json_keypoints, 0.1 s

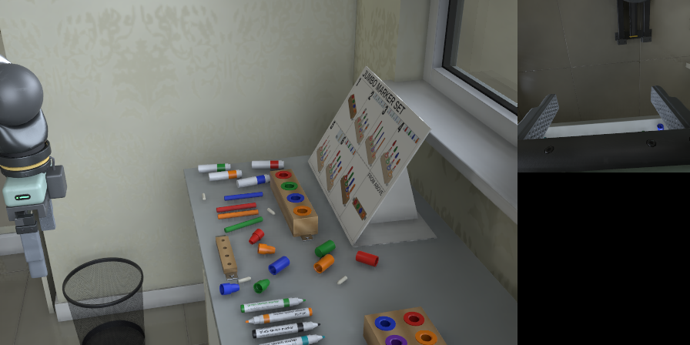R 398 -231 276, 0 0 -100, 0 100 0, 110. Base. Camera 567 -1021 763, 16 88 -46, 98 -19 -2
{"arm": {"points": [397.6, -231.1, 396.4, 397.6, -296.2, 276.4, 397.6, -166.2, 276.4]}, "base": [0.0, 0.0, 0.000]}

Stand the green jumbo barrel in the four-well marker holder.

{"arm": {"points": [397.5, -231.1, 396.3, 397.5, -296.1, 276.3, 397.5, -166.1, 276.3]}, "base": [2.3, 0.0, 0.004]}
